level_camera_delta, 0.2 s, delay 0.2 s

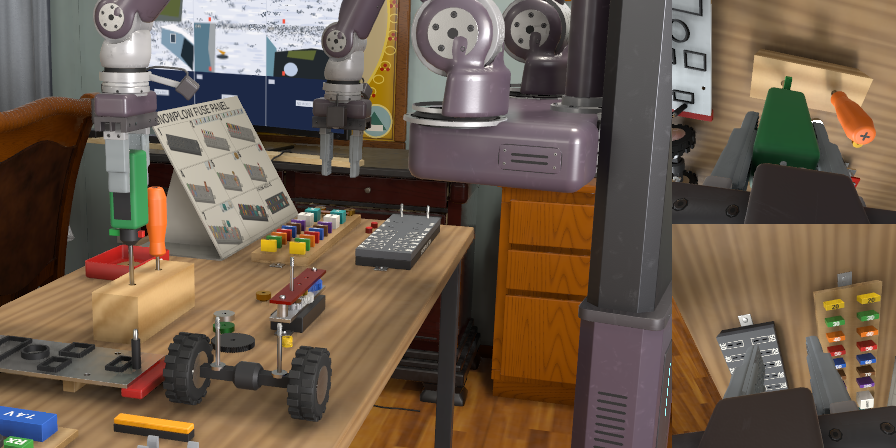R 13 277 1674, -1 100 0, -96 -1 27, 40. L -286 240 1318, 0 100 -1, 26 1 97, 46. Base. Camera 461, 0 22 98, 100 -2 0

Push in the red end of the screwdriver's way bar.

R500500500 L501509500500500500490 B500500500
